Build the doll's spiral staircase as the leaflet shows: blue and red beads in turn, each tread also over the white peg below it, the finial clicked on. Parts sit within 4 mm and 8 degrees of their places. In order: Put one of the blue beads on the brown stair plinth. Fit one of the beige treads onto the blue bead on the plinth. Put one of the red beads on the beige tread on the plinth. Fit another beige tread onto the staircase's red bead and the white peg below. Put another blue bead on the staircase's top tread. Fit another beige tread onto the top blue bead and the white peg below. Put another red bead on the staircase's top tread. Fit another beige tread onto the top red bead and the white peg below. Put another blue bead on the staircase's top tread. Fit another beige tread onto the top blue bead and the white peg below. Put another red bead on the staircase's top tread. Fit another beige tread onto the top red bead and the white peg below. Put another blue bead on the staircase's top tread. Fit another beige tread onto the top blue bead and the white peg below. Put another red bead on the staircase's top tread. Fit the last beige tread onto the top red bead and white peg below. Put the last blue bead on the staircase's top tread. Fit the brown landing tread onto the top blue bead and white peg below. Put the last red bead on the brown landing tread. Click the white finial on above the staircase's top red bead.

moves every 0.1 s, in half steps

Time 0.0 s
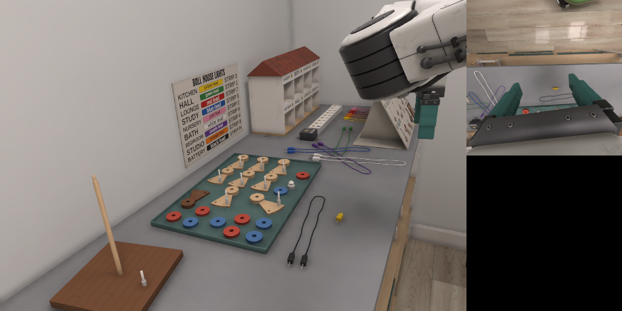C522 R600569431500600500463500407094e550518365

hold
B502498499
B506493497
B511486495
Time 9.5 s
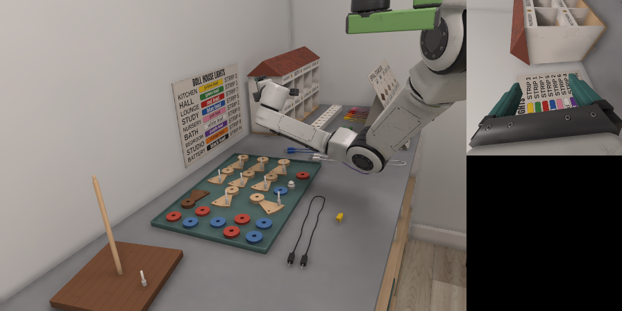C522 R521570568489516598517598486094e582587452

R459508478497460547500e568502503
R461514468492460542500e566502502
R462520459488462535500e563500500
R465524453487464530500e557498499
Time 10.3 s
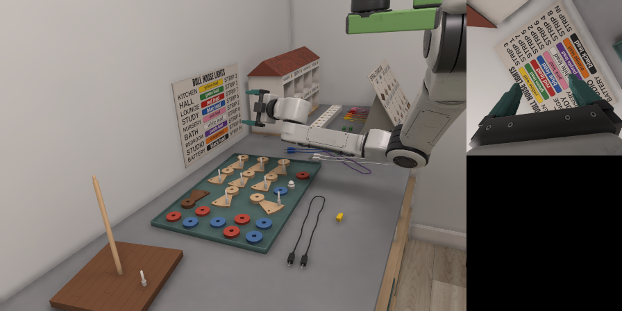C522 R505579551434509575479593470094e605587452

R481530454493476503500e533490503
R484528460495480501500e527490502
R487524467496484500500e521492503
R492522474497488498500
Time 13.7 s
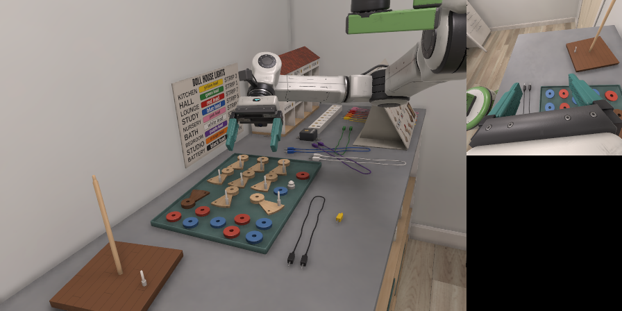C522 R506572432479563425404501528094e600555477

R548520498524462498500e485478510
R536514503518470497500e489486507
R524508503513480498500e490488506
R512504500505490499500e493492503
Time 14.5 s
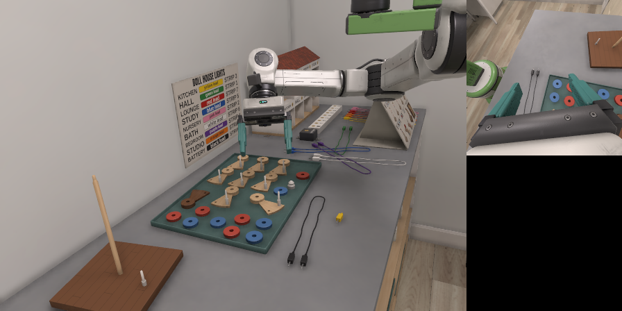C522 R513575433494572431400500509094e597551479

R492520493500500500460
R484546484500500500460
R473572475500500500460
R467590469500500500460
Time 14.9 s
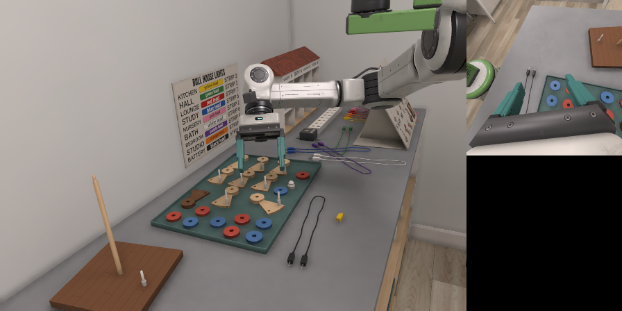C522 R509587429494572431400500509078e594556477

R464594467
R469586470
R477564477
R486544485
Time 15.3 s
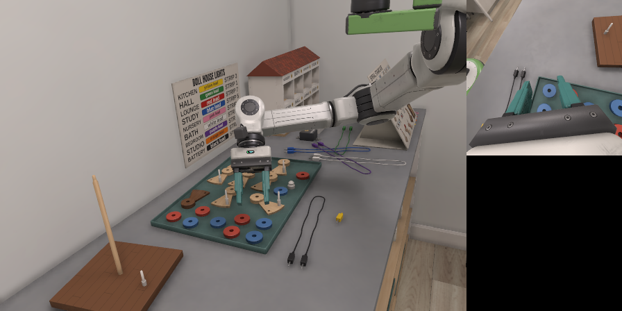C522 R503603423494572431400500508051e588564473

R492522493
hold
hold
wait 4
R499498502
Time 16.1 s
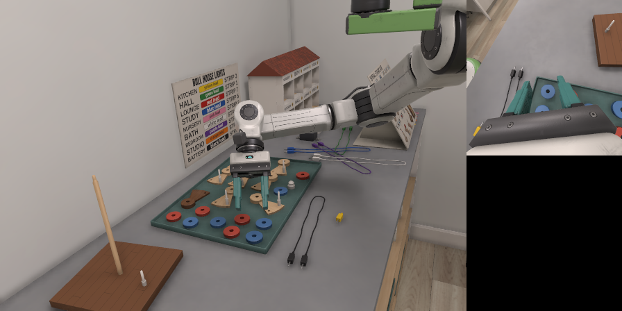C522 R502605422494572431400500509051e588565472

hold
hold
hold
R500520493
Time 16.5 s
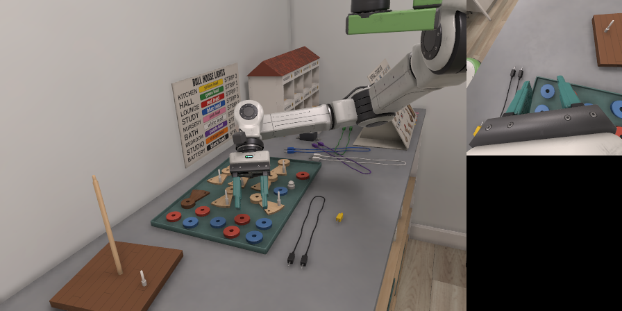C522 R502605422494572431400500509051e588565472

R500544488
R499566490
R499574497
R501562498
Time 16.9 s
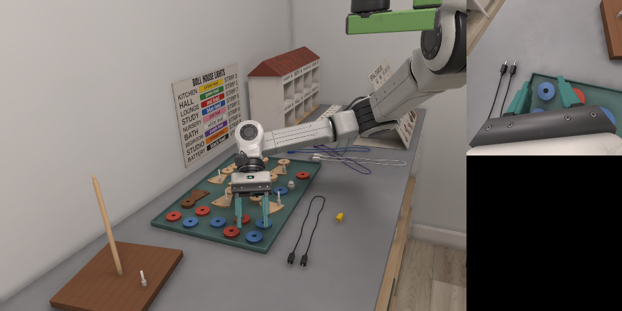C522 R502619421494572431400500509051e587571468

R500542500
R500522500
hold
hold
R500498500500500500479
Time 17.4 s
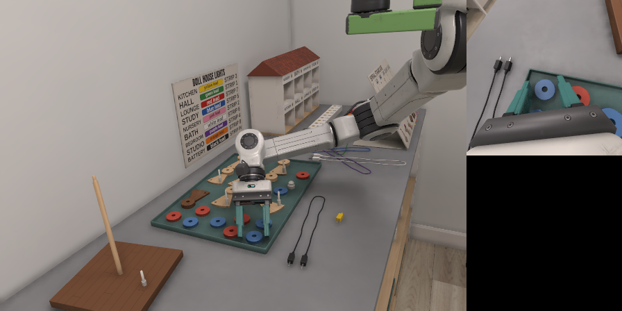C522 R502624421494572431400500509051e587573467

hold
hold
hold
hold
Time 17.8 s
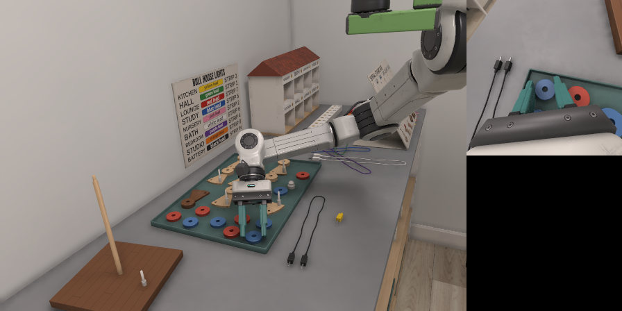C522 R502624421494572431400500509038e587573467

hold
hold
R500500500500500500492
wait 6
R500474500
R498444499
R492414498500504500500
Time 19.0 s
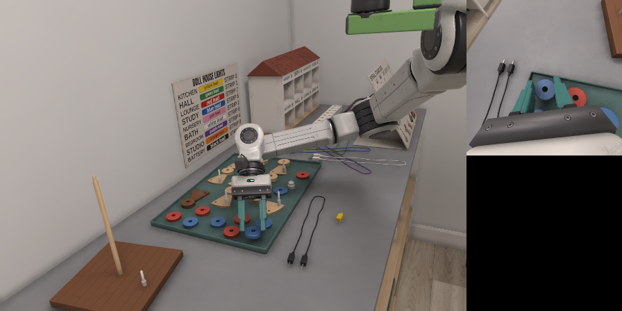C522 R502620421494572431400500509038e587570469

R481394493500508500500
R462386486500516500500
R444388481499522502500
R430394477499528502500e455464513
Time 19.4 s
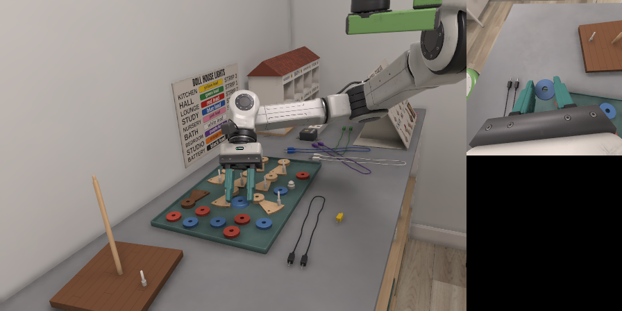C522 R494595418487572432402500520038e582561474

R422398474499532502500
R414406472500534500500
R409412469500536500500
R401420467499536502500
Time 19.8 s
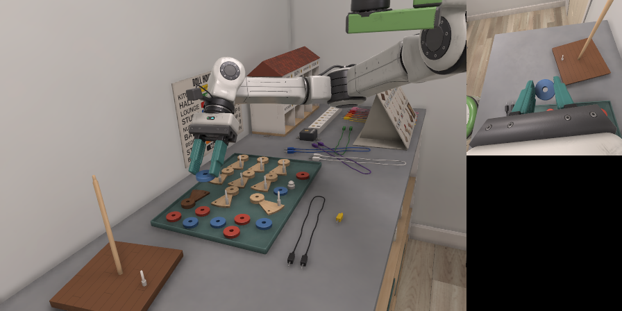C522 R476574412471573438410501543038e569551476

R394428467499534502500
R390440465499532502500
R387450463499532502500
R384462464501528503500
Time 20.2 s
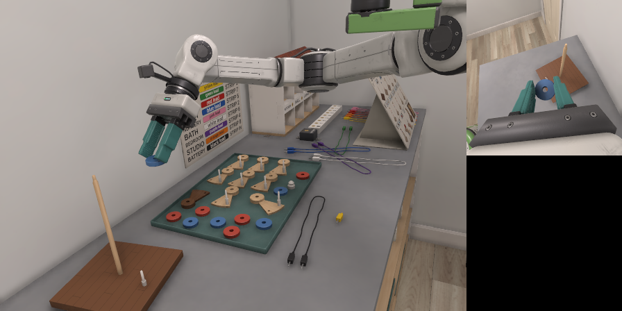C522 R453561405457572446423501563038e550538472

R386476465502524501500
R400494468502518501500
R419506475502512501500
R445512486
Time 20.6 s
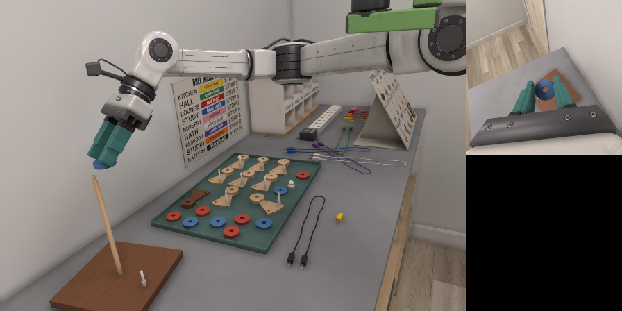C522 R431558397450572452431500573038e533531463

R467512492
R485508498
hold
hold
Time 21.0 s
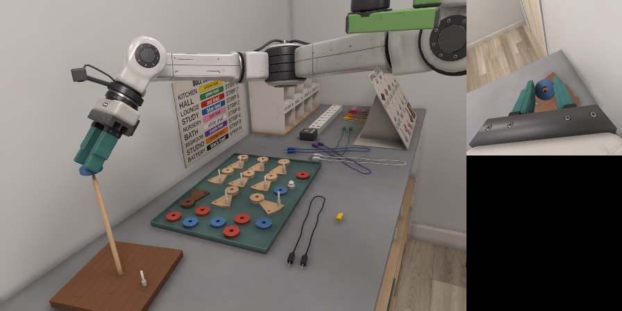C522 R427559396449572453432500573038e529532460

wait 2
R503500499
R504504498
R503514499
R501524498
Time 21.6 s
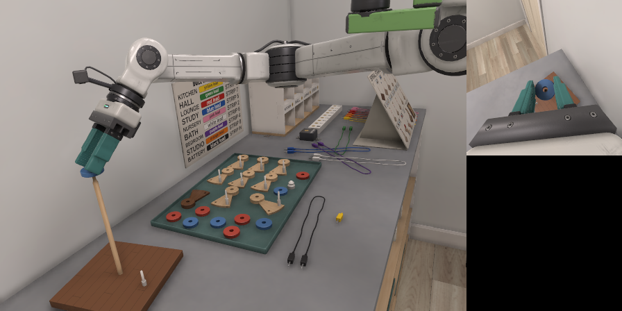C522 R427561396449572453432500573038e530532460

R500532500
R500538500
R500554500
R500574500500502500500
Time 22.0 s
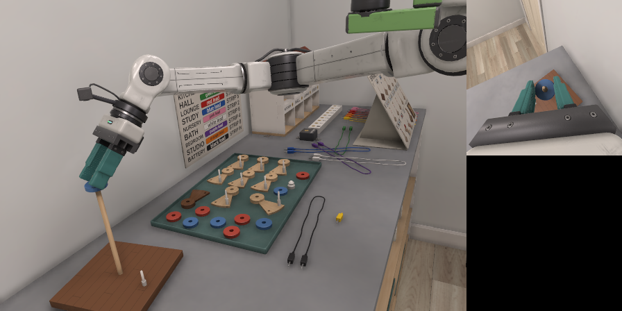C522 R427570396449572453432500573038e531537459

R500586500
R502592501
R502594501
R502596501
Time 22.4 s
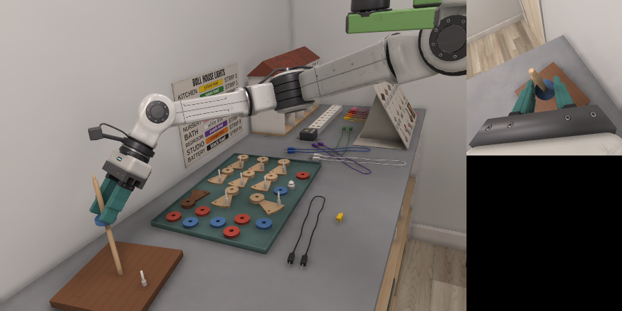C522 R427587396449572453432500574038e533548457

R500594500
R500594500
R500590500
R500582500
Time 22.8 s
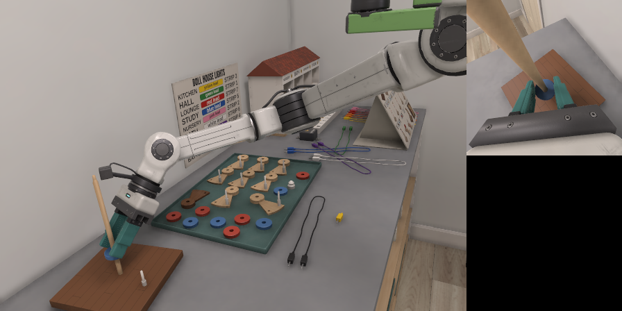C522 R427610396449572453432500574038e534559451

R502564501
R502544501500500500514
R500522500
hold
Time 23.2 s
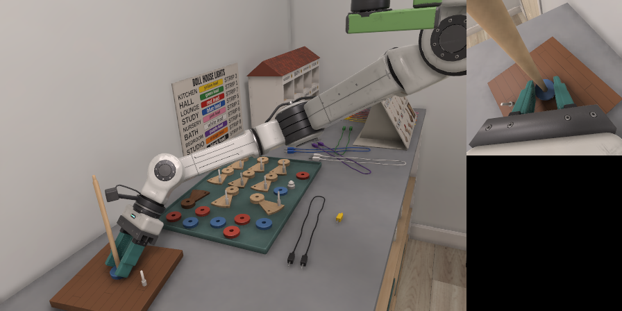C522 R427620396449572453432500574038e535565448

hold
hold
hold
hold
hold
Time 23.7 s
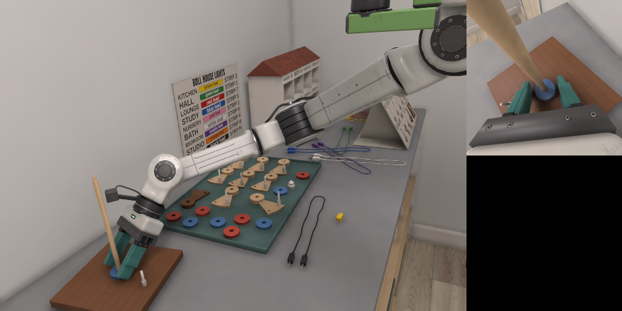C522 R427620396449572453432500574052e535565448

R513480513
R528458528500502500500
R540436547500508500500
R548422561500516500500e560470568
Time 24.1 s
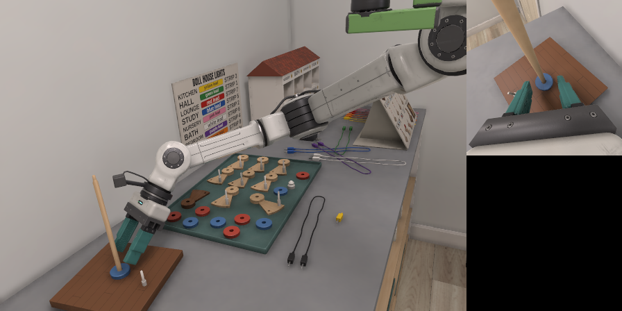C522 R432612401448572455434500575052e540561456

R550414576500526500500
R550414584500532500500
R550418592498538499500
R548424599498544499500
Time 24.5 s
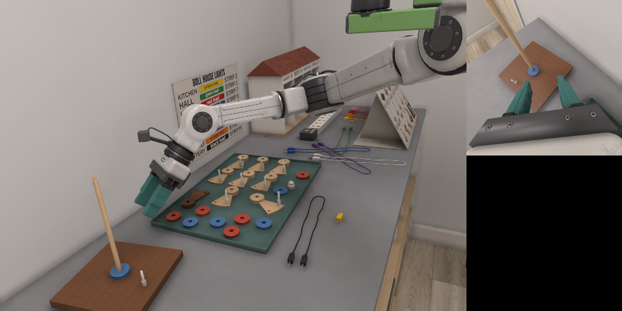C522 R442596416440572465450500587052e555552470

R547430605500548500500
R547436609501552498500
R545444615500554500500
R545452620500556500500
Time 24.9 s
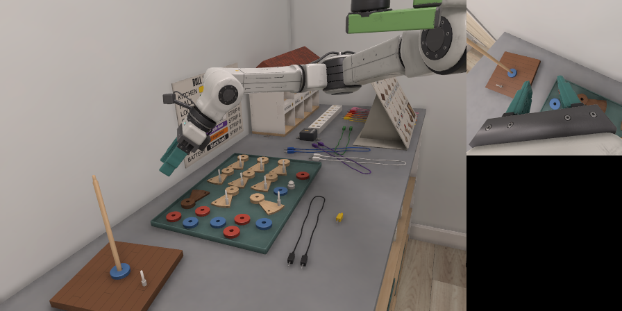C522 R453581443431572493489500599052e570543479

R547464624500556500500
R547474624501556498500
R548486626501556498500
R548498626500556500500
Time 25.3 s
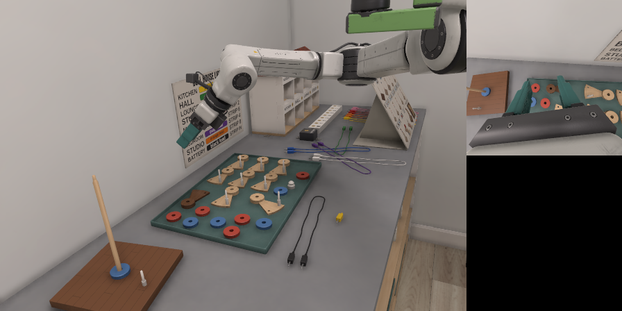C522 R463575469434572521531500595052e581540482

R547512628500554500500
R546526625500550500500
R547542621501546498500
R545556615501544498500
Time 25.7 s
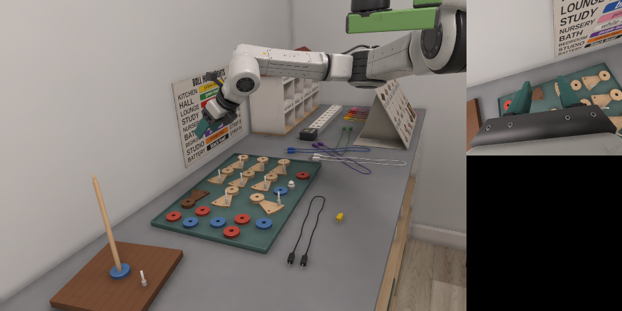C522 R474580496446572544564500577052e587543482

R540570605500538500500
R537582594500532500500
R529586576501524498500
R521586554501518498500
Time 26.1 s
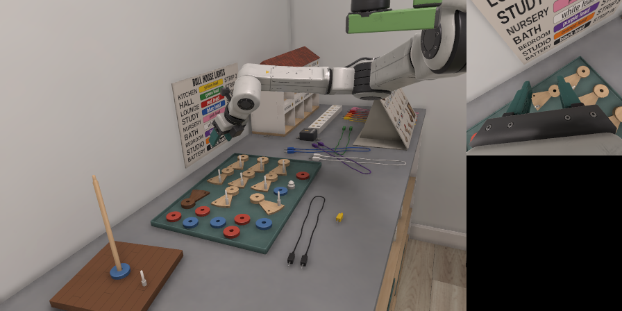C522 R482597517459572555580500559052e589550479

R512572530502510501500
R504550512
R501526503
hold
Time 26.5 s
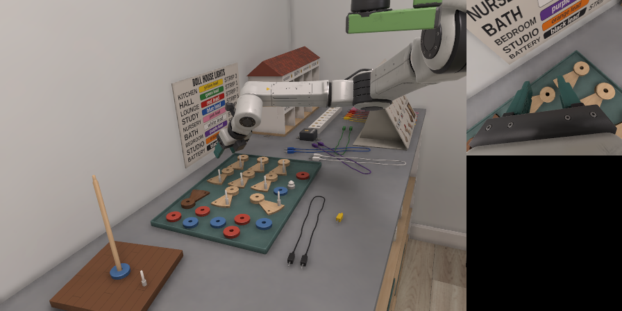C522 R483608521461572558583500556052e588556477

hold
hold
hold
R501516498
R502534497
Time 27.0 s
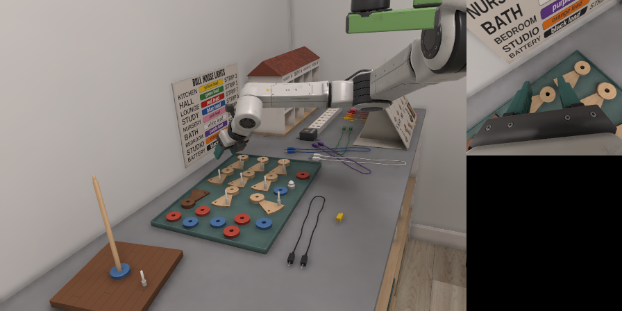C522 R483610521461572558583500556052e588557476

R502548497
R501552498
R500544500
R501532498
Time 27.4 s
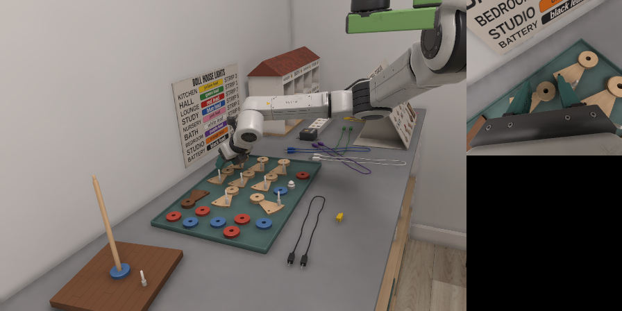C522 R483620521461572558583500556052e587562474

R501516498
hold
hold
R500498500500500500479
hold
